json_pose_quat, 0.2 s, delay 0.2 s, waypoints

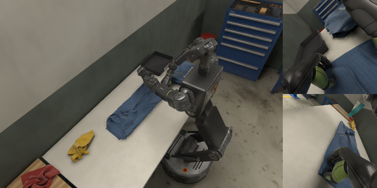R 351 -145 18, 0 0 -100, 4 100 0, 32, tips 15 25 123, 21 71 125, 4 73 125, -12 70 122, -28 72 110. L 540 -157 17, 0 0 -100, 0 100 0, 37, tips 15 -22 124, 21 -72 125, 4 -74 125, -12 -71 122, -28 -73 109. Base. Camera -262 954 1294, 44 -53 -73, -80 -59 -6
{"right": {"position": [0.351, -0.145, 0.018], "rotation": [0.001, -0.018, -1.000, -0.002], "gripper": 0.032, "thumb": [0.015, 0.025, 0.123], "index": [0.021, 0.071, 0.125], "middle": [0.004, 0.073, 0.125], "ring": [-0.012, 0.070, 0.122], "little": [-0.028, 0.072, 0.110]}, "left": {"position": [0.540, -0.157, 0.017], "rotation": [0.000, 0.002, 1.000, 0.001], "gripper": 0.037, "thumb": [0.015, -0.022, 0.124], "index": [0.021, -0.072, 0.125], "middle": [0.004, -0.074, 0.125], "ring": [-0.012, -0.071, 0.122], "little": [-0.028, -0.073, 0.109]}, "base": [0.000, 0.000, 0.000]}

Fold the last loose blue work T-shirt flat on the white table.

{"right": {"position": [0.351, -0.144, 0.016], "rotation": [0.000, -0.021, -1.000, 0.001], "gripper": 0.012, "thumb": [0.016, 0.039, 0.120], "index": [0.021, 0.064, 0.124], "middle": [0.004, 0.068, 0.124], "ring": [-0.013, 0.067, 0.122], "little": [-0.028, 0.069, 0.110]}, "left": {"position": [0.540, -0.155, 0.014], "rotation": [0.000, 0.002, 1.000, -0.001], "gripper": 0.015, "thumb": [0.016, -0.037, 0.120], "index": [0.021, -0.064, 0.123], "middle": [0.004, -0.070, 0.124], "ring": [-0.012, -0.068, 0.122], "little": [-0.028, -0.070, 0.109]}, "base": [-0.001, 0.000, 0.000]}
